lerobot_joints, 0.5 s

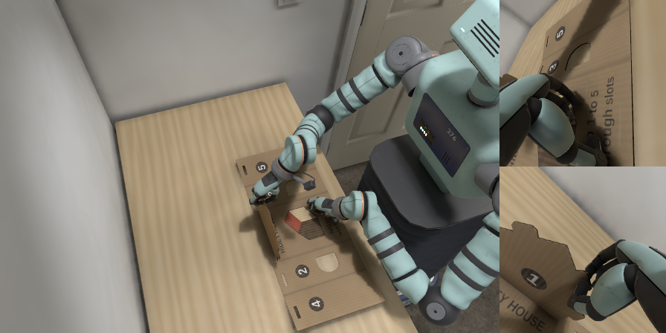R joints 49 14 -28 102 55 -121 89, 535 -48 119, 0 9 -100, 100 -2 0, 0, tips 15 34 85, 16 51 87, 5 37 58. L joints 40 29 -60 118 51 -84 54, 361 -17 1, 0 0 -100, -63 78 0, 28, tips 13 -11 91, 13 -67 91, 5 -36 62. Torso joints 253. Base. Camera 734 446 1080, -17 -54 -83, -95 31 -1
{"right_j1.pos": 48.7, "right_j2.pos": 14.5, "right_j3.pos": -28.0, "right_j4.pos": 101.7, "right_j5.pos": 54.7, "right_j6.pos": -121.2, "right_j7.pos": 88.6, "right_grip.pos": 0, "right_thumb_x.pos": 15.3, "right_thumb_y.pos": 34.4, "right_thumb_z.pos": 85.5, "right_index_x.pos": 15.7, "right_index_y.pos": 50.7, "right_index_z.pos": 86.6, "right_middle_x.pos": 5.2, "right_middle_y.pos": 36.6, "right_middle_z.pos": 58.0, "left_j1.pos": 40.4, "left_j2.pos": 29.4, "left_j3.pos": -59.5, "left_j4.pos": 118.4, "left_j5.pos": 51.1, "left_j6.pos": -83.9, "left_j7.pos": 54.0, "left_grip.pos": 35, "left_thumb_x.pos": 13.0, "left_thumb_y.pos": -10.9, "left_thumb_z.pos": 90.7, "left_index_x.pos": 12.9, "left_index_y.pos": -67.4, "left_index_z.pos": 91.3, "left_middle_x.pos": 4.9, "left_middle_y.pos": -36.3, "left_middle_z.pos": 62.5, "t1.pos": 252.6, "forward.pos": 0.0, "left.pos": 0.0, "turn_left.pos": 0.0}

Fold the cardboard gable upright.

{"right_j1.pos": 48.9, "right_j2.pos": 14.5, "right_j3.pos": -28.0, "right_j4.pos": 101.5, "right_j5.pos": 54.7, "right_j6.pos": -121.0, "right_j7.pos": 88.4, "right_grip.pos": 0, "right_thumb_x.pos": 16.3, "right_thumb_y.pos": 46.3, "right_thumb_z.pos": 81.4, "right_index_x.pos": 17.6, "right_index_y.pos": 37.7, "right_index_z.pos": 83.3, "right_middle_x.pos": 5.2, "right_middle_y.pos": 36.6, "right_middle_z.pos": 53.5, "left_j1.pos": 39.9, "left_j2.pos": 29.5, "left_j3.pos": -59.8, "left_j4.pos": 117.3, "left_j5.pos": 50.2, "left_j6.pos": -82.5, "left_j7.pos": 53.1, "left_grip.pos": 41, "left_thumb_x.pos": 12.9, "left_thumb_y.pos": -9.3, "left_thumb_z.pos": 90.6, "left_index_x.pos": 10.9, "left_index_y.pos": -74.5, "left_index_z.pos": 93.3, "left_middle_x.pos": 5.3, "left_middle_y.pos": -36.3, "left_middle_z.pos": 62.3, "t1.pos": 252.1, "forward.pos": 0.0, "left.pos": 0.1, "turn_left.pos": 0.0}
